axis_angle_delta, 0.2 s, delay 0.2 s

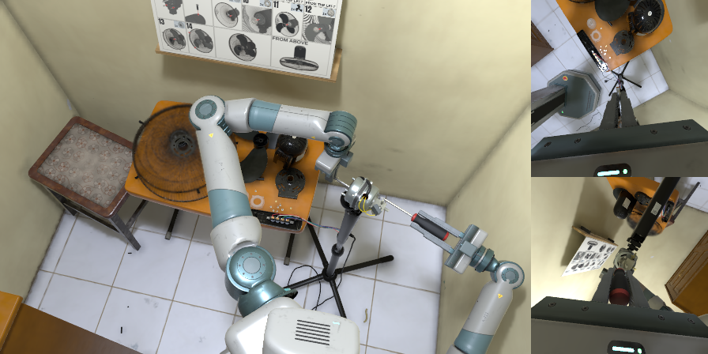R 564 176 993, -38 93 1, -87 -35 -34, 29. L 440 419 987, 0 0 -100, 92 38 0, 7. Base. Camera -13 -29 2259, 21 39 -90, 85 -52 -3

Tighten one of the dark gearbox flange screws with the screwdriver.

right position: -0.1 0.0 0.1; rotation: 0.38 -0.92 -0.01 58.5; gripper: 1.9
left position: 0.0 0.0 0.0; rotation: 0.97 -0.15 0.20 0.2; gripper: 0.0
base: 0.0 0.0 0.0
